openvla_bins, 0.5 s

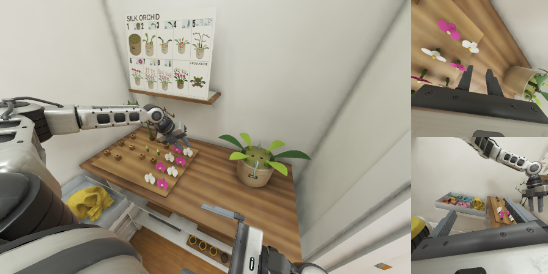R -15 214 290, -94 -21 27, 31 -83 46, 110. L -95 40 624, 42 59 69, 90 -34 -26, 30. Base. Head 33 35. Camera 521, 0 -82 -57

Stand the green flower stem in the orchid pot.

128 128 128 128 128 128 255 54 110 186 187 131 151 70 128 128 128 128 128
